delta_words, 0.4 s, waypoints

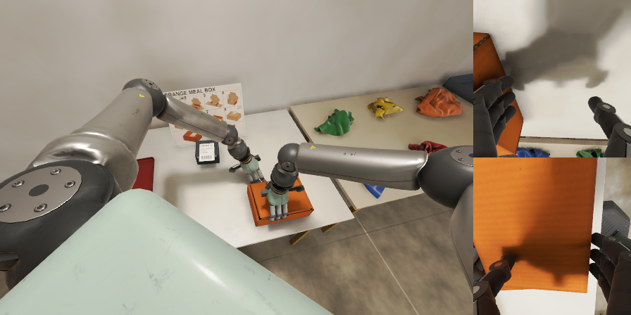R 141 681 283, -1 100 2, 19 2 -98, 101, tips 0 -61 145, 23 58 147, 0 58 147, -23 59 147. L 101 739 465, 42 90 8, -18 -1 98, 99, tips 0 59 145, 23 -58 147, 0 -58 146, -23 -58 146. Base. Head 32 53. Camera 783, 0 80 60, 100 0 0

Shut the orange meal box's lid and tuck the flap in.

R down 10 near 6 tipnear 1 open 10t500495500i500505499m500505499r500504499 L right 0 open 2t500500500i500500500m500498500r500498500 B500500500
